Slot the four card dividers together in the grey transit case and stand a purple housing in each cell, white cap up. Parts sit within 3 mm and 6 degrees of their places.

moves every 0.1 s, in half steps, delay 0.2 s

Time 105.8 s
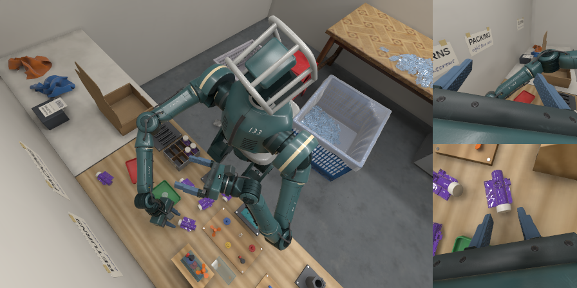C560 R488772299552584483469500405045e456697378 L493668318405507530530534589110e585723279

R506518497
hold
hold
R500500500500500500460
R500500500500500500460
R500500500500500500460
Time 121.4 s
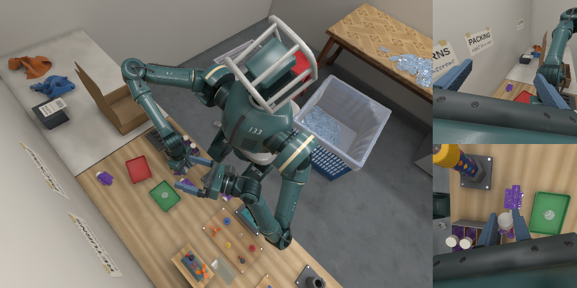C560 R495744350526596488459499409027e441663414 L493668318405507530530534589110e585723279

R494488527497462486500e497508535
R494488527497462486500
R494488527500462486500
R494486527500462486500
R495488528500462486500
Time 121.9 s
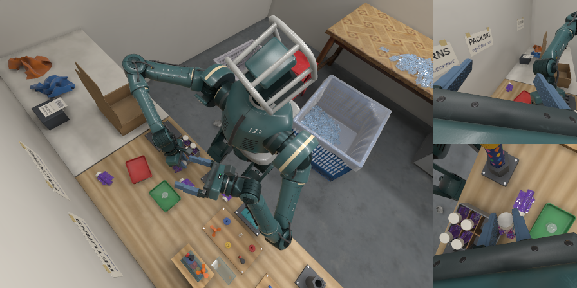C560 R493741357541591496492499400027e440666424 L493668318405507530530534589110e585723279

R492488529501464487500
R492488529501464487500
R492488529502462486500
R493488531504462487500
R491488530505462489500e500498486
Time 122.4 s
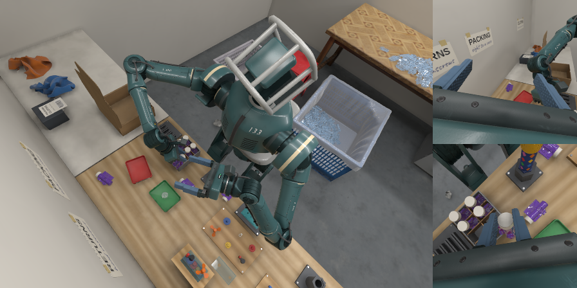C560 R491738365552585514528499404027e440670427 L493668318405507530530534589110e585723279

R491488530507462487500e499496483
R490492529507462487500
R490498529508464488500
R491502527508464491500
R494512521507470493500
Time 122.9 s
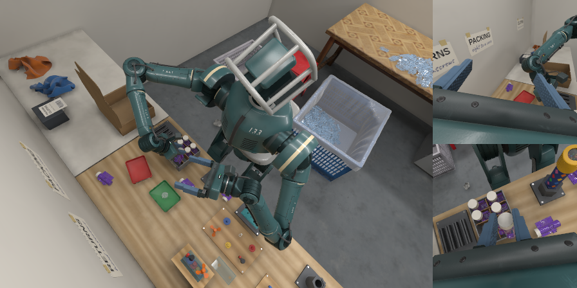C560 R488735373552577536558499419027e439671423 L493668318405507530530534589110e585723279

R496520513505478494500
R497518506503488497500
hold
hold
hold
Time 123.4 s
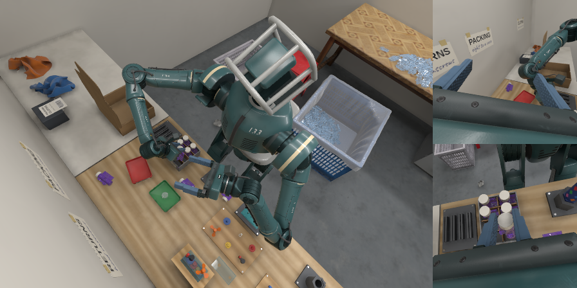C560 R487738376548573548571499430027e439673419 L493668318405507530530534589110e585723279

R501502501505500494500
R504504504511500488500
R506508505516500485500
R507508507518500484500
R506508508518500481500e502520477
R504508507516500482500e502516480
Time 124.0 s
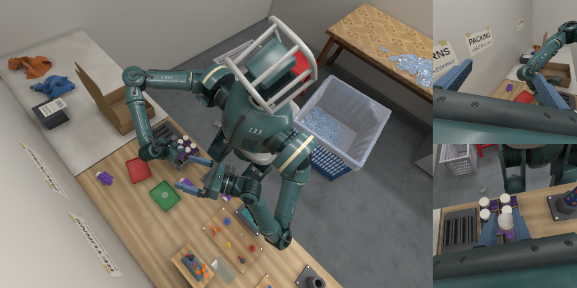C560 R488739377553567553571499430027e439675416 L493668318405507530530534589110e585723279

R504506504512502487500
R504506504508500491500
R501518501504500496500
R500532500
R501536499
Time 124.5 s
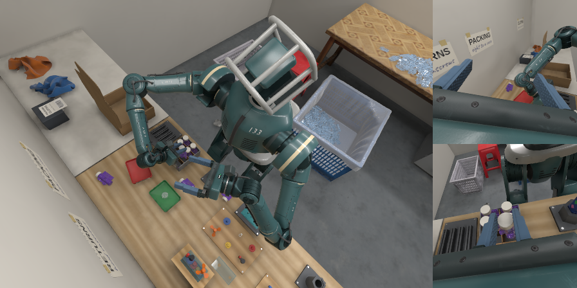C560 R489741379561551561571499430027e440681412 L493668318405507530530534589110e585723279

R503534497
R501532499
R500534500
R499532501
R499528501
